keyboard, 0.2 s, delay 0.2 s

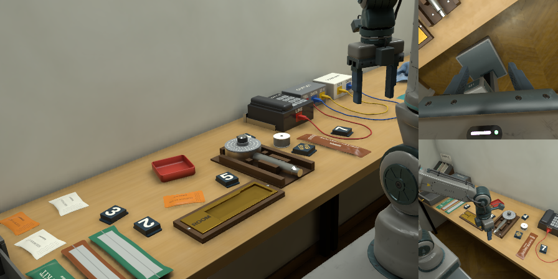R 343 336 1013, 1 100 0, 97 -1 26, 70. Camera 571, -3 38 93, 100 8 0

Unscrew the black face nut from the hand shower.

> a36 f2 w26 e12 x22
